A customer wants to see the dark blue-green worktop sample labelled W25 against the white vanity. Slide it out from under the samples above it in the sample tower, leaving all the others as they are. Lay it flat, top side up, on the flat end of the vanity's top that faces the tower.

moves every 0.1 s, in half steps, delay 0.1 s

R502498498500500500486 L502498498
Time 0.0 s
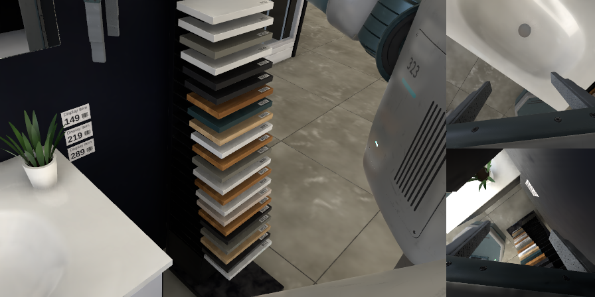C537 R447586446500600500499500600128e517531493 L422598318500600500499500600128e481541257

R511500485497500506500
R523506466493500513486
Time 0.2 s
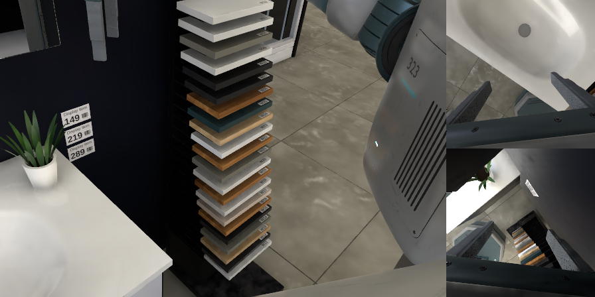C537 R447586446500600500499500600114e517531493 L422598318500600500499500600128e481541257

R541514441486498525500
R557522423479498532486
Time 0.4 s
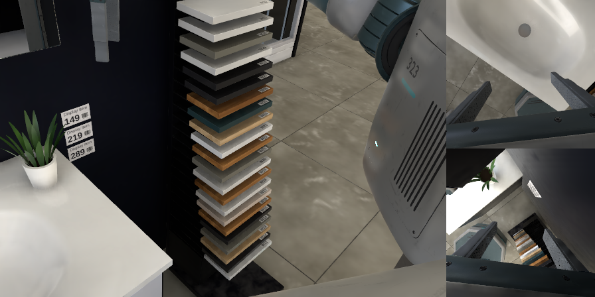C537 R449587443496600498499502600100e519532494 L422598318500600500499500600128e481541257

R568528410471496534500
R573532404465494533485
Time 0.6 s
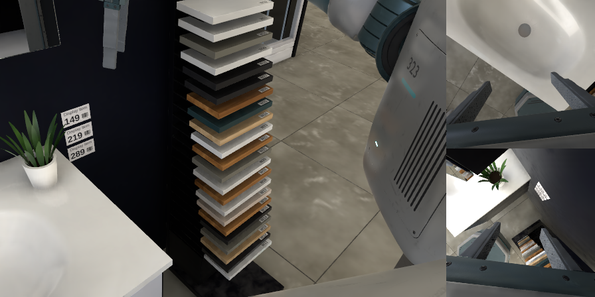C537 R454589436486599492498508600086e524534498 L422598318500600500499500600128e481541257

R575536406461492531500
R576538411459492528486
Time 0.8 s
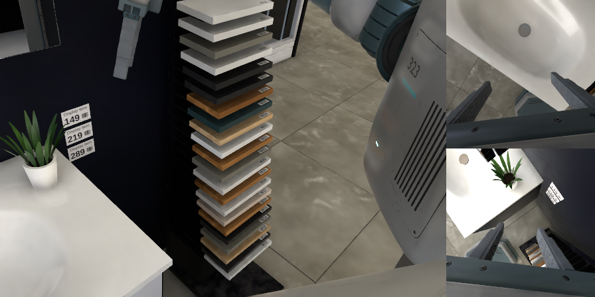C537 R459592429477596482495517598071e530538502 L422597318500600500499500600128e481541257

R576538416457492526500
R575538422456492524485
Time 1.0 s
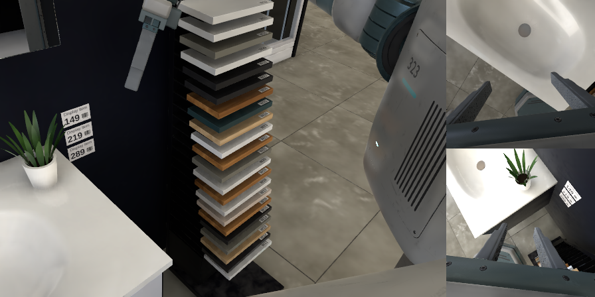C537 R466596422470591471491528596057e537542506 L422598318500600500499500600128e481541257

R577540429454492522500
R576540435452492520486
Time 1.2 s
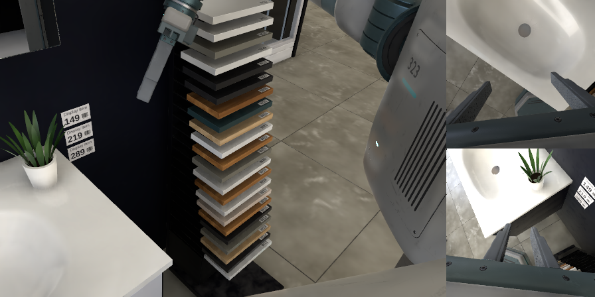C537 R471599415464584459487538591042e545546510 L422598318500600500499500600128e481541257

R577540443452494518500
R577540451452496518500
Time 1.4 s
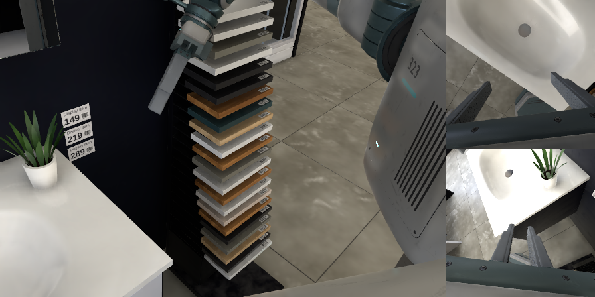C537 R478603410461576448482549585028e553549512 L422598318500600500499500600128e481541257

R578542461452498516500
R579542469450500516500
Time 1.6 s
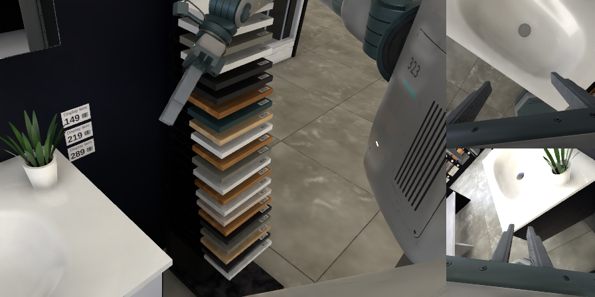C537 R484607406458566438479560578028e562551514 L422598318500600500499500600128e481541257

R572538478455500514500
R561530487463502511500
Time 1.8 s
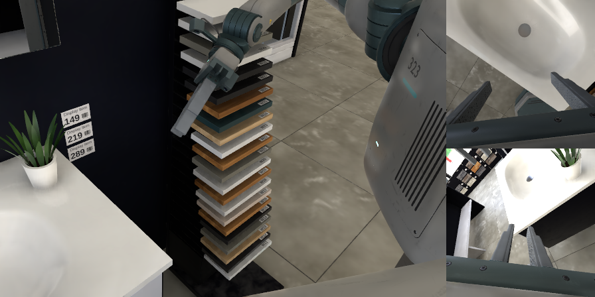C537 R490610404455555429476569568028e570552516 L422598318500600500499500600128e481541257

R549524494471506507500
R542524498473506506500
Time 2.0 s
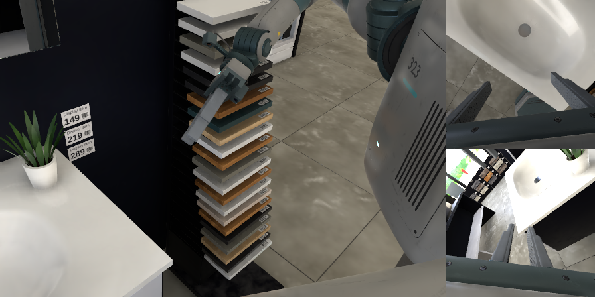C537 R495613403453545424474575561028e576552516 L422598318500600500499500600128e481541257

R552528501469508507500
R564534506461512509500
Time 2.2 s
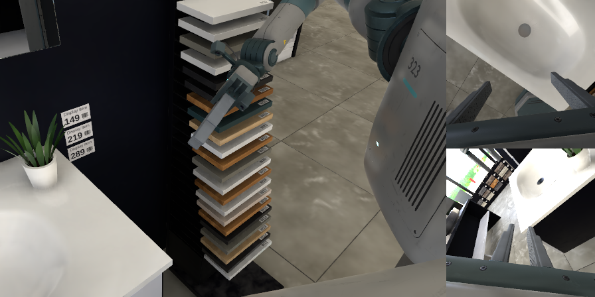C537 R498615403451539422474579555028e578551516 L422598318500600500499500600128e481541257

R575536517457516508500
R576538529457522508500
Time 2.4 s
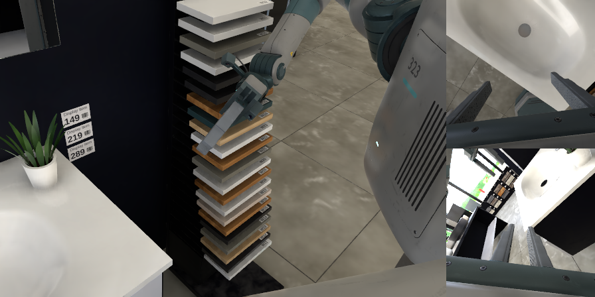C537 R504618404447528420474584547028e580552516 L422598318500600500499500600128e481541257

R573536541459526506500
R568536548463530505500
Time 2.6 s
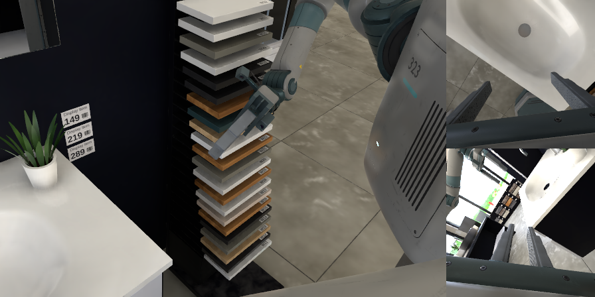C537 R510622407442517421475589538028e580553516 L422598318500600500499500600128e481541257

R563534556466534503500
R561532562468538503500
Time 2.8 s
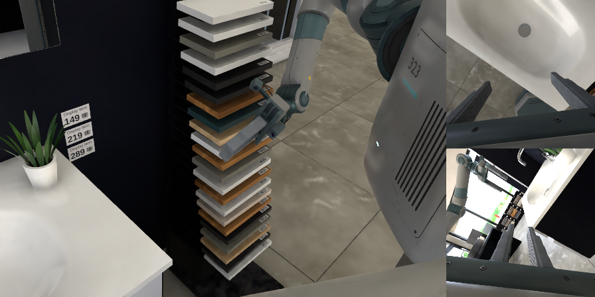C537 R516625411435508425477593530028e579556516 L422598318500600500499500600128e481541257

R556530567470542501500
R552526571474542500500
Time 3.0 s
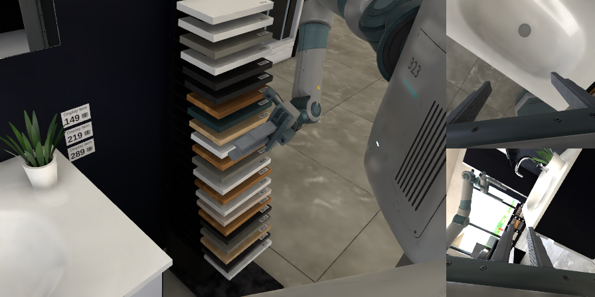C537 R521628416427501432479595523028e576560515 L422598318500600500499500600128e481541257

R548524573476544500500e497566488
R544522572478546500500
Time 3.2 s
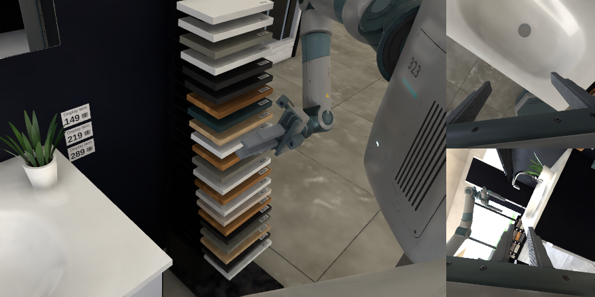C537 R525630422419496441482597519028e575565515 L422598318500600500499500600128e481541257

R541522574480548498500
R539522576482548498500
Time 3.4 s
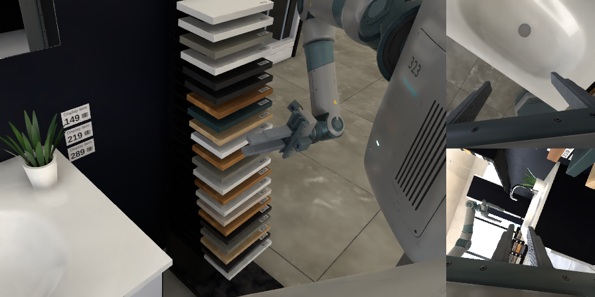C537 R528632428412493452485598514028e575570514 L422598318500600500499500600128e481541257

R534520573484548497500e514562483
R530518571484548497500e520558484
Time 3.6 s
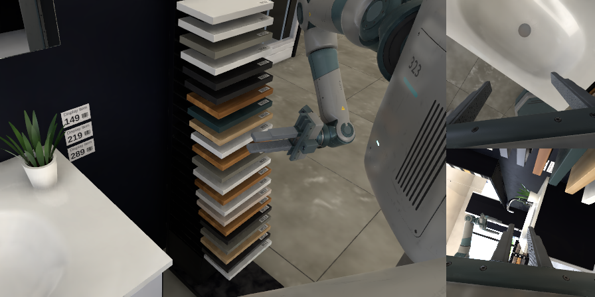C537 R532634435407492465487599511028e575576512 L422598318500600500499500600128e481541257

R528516569486550497500e528552484
R528514569486550497500e535546485
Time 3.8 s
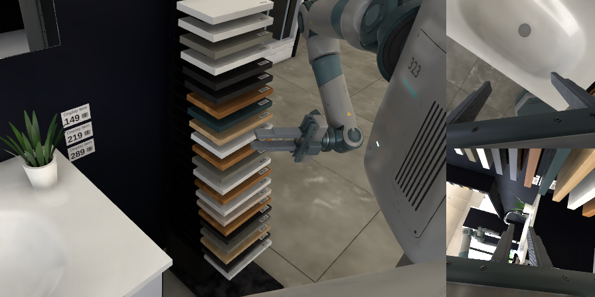C537 R534636441403492478490599509028e577580511 L422598318500600500499500600128e481542257

R526514565488550497500e541542486
R524514564490550497500e543538486
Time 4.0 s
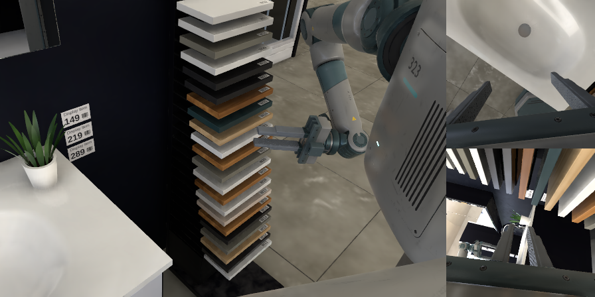C537 R536637447401492493492599506028e579584510 L422598318500600500499500600128e481541257

R521512560490550497500e546536484
R519512558492550495500e546532484
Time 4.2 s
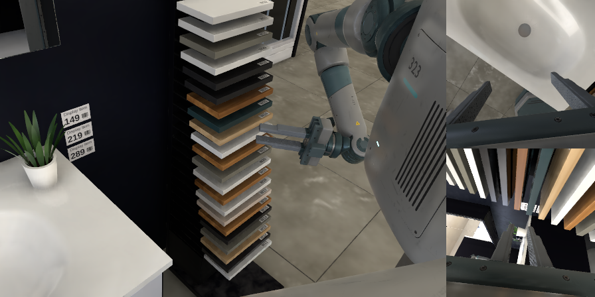C537 R538638452400493507494600504028e583588509 L422598318500600500499500600128e481541257

R517512554492550495500e548532482
R516510550494550495500e560530481
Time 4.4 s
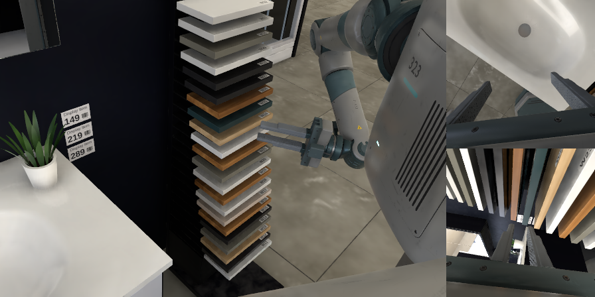C537 R539640457402495521496600502028e587590507 L422598318500600500499500600128e481541257

R512510545494550497500e572532476
R510508543496550498500e581534471
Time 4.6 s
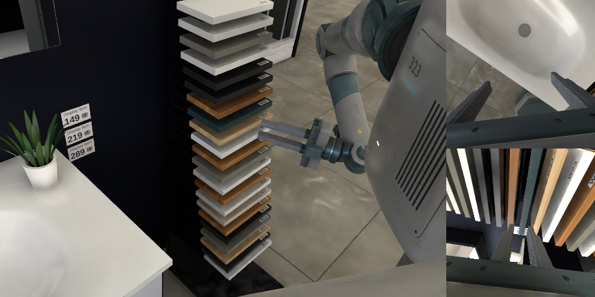C537 R540641461407497535497600501028e591593506 L422598318500600500499500600128e481541257

R509508537496550498500e581540465
R505506533498548496500e578546457
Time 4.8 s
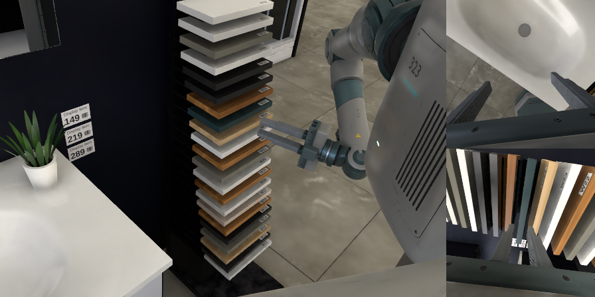C537 R541642465413498549498600500028e598596504 L422598318500600500499500600128e481541257

R504506524498542496500e566546456
R500504518500534498500e552542459
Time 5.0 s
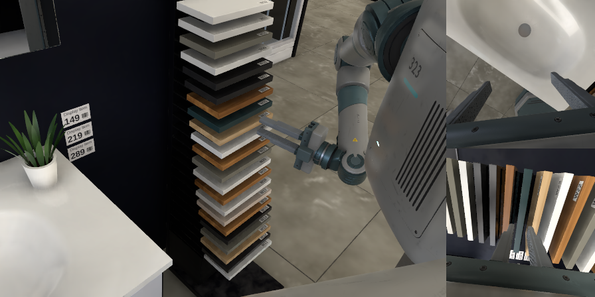C537 R541642468420499560499600500028e605600500 L422598318500600500499500600128e481541257

R501502510500522498500e531530471
hold
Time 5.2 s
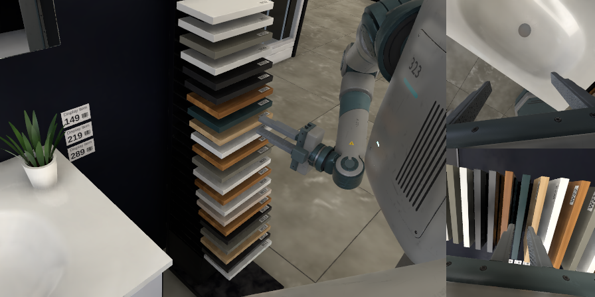C537 R541643469426500568500600500028e610603497 L422598318500600500499500600128e481541257

hold
hold
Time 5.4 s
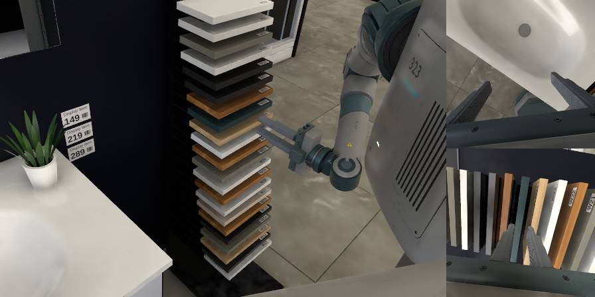C537 R541643470428500570500600500028e612605495 L422598318500600500499500600128e480541257

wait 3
R502496496
hold
R502496496
hold
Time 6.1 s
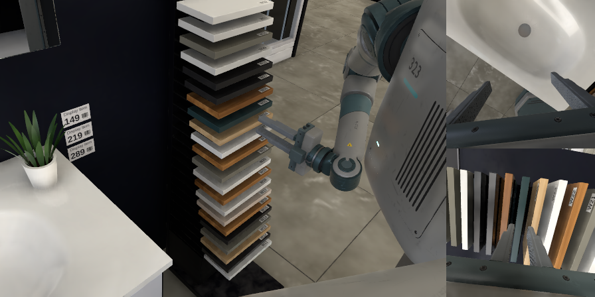C537 R541643469428500570500600500028e612605495 L422598318500600500499500600128e480541257

hold
R487496511e504494502
R474494524e505486507
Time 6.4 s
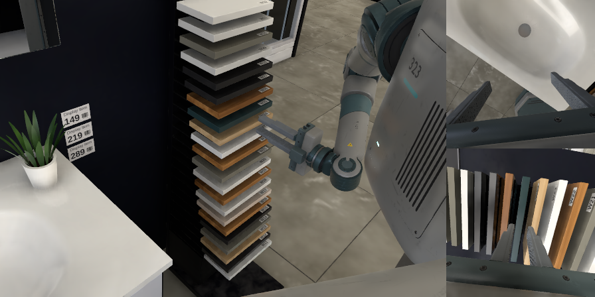C537 R541643469428500570500600500028e612605495 L422598318500600500499500600128e480541257

R463492535e507482507
R459492536e507482509
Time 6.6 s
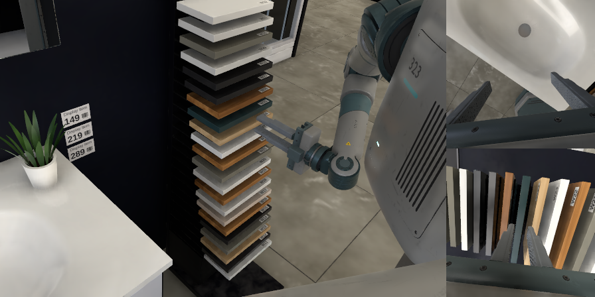C537 R539642471428500570500600500028e612604495 L422598318500600500499500600128e480541257

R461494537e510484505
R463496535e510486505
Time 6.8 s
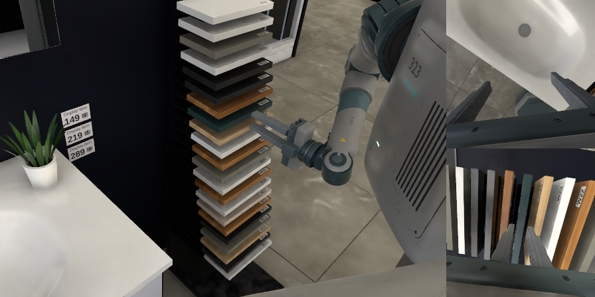C537 R536642474428500570500600500028e613603496 L422598318500600500499500600128e480541257

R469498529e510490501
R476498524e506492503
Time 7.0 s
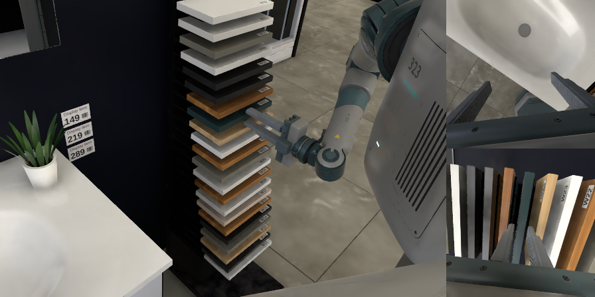C537 R532642477428500570500600500028e614601496 L422598318500600500499500600128e480541257

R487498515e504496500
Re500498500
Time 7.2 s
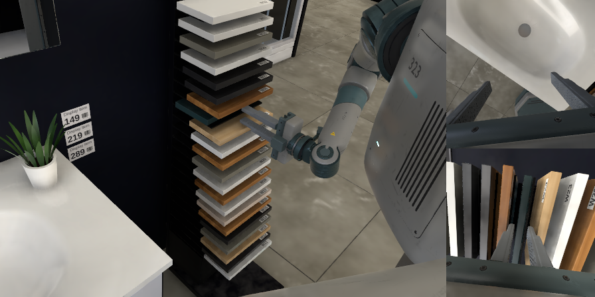C537 R530642480429500570500600500028e615601497 L422598318500600500499500600128e480541257

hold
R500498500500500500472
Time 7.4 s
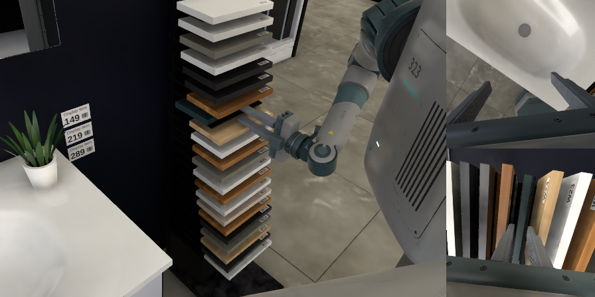C537 R529642481428500570500600500028e615600497 L422598318500600500499500600128e480542257

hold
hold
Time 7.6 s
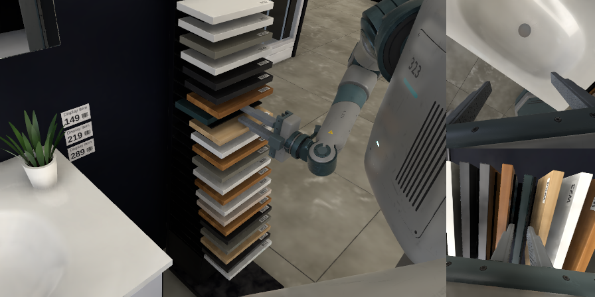C537 R529642481428500570500600500028e615600497 L422598318500600500499500600128e481541257

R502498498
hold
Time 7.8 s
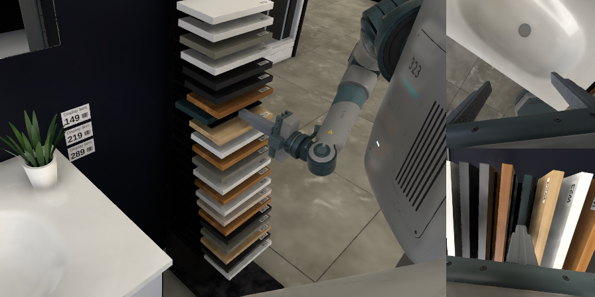C537 R529642481428500570500600500000e615600497 L422598318500600500499500600128e481541257

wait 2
R509498487500498500500e519506488
R516496475500496500510e536508479
R525490468500492502507e540500484
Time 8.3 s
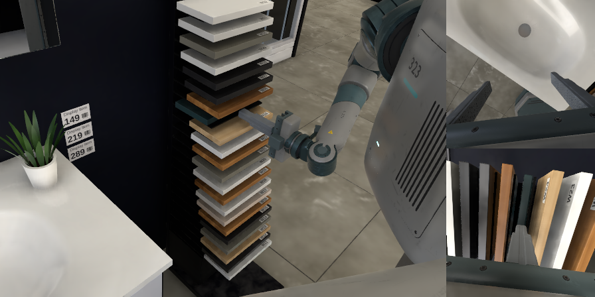C537 R529642480428500570500600500000e616600496 L422598318500600500499500600128e481541257

R527478468502490502540
R522454476502486500540
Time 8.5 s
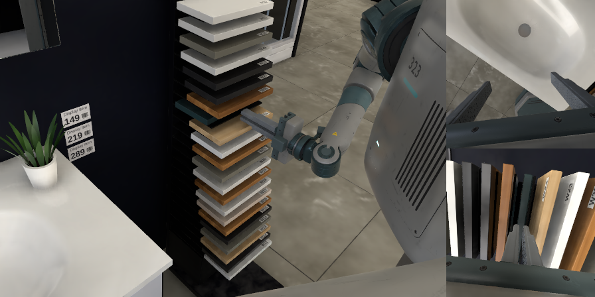C537 R531641478427500569500600500004e619601495 L422598318500600500499500600128e480541257

R513430485500484500540
R507414493500484500540
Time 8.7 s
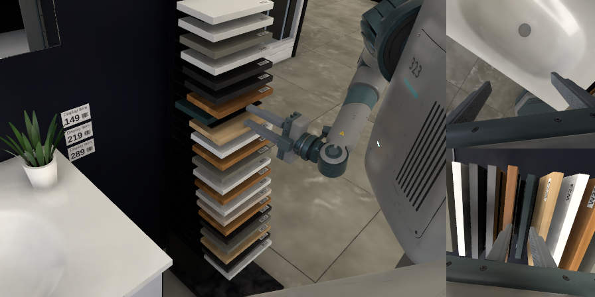C537 R533639476425500566500600500044e621598495 L422598318500600500499500600128e481542257

R502412496500488502540
R500430500502492502524
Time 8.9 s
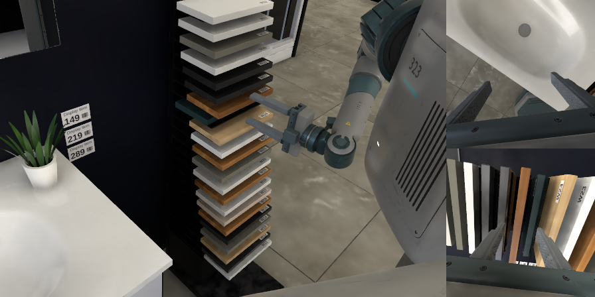C537 R533632475422501562500600500083e619591500 L422598318500600500499500600128e480541257

R500452500
R500474500
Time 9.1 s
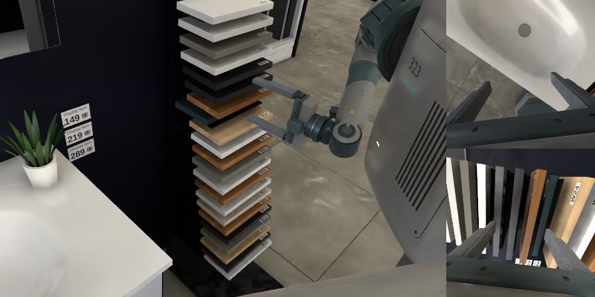C537 R533626475420501560500600499107e617585503 L422598318500600500499500600128e480541257

R500488502
R489494511
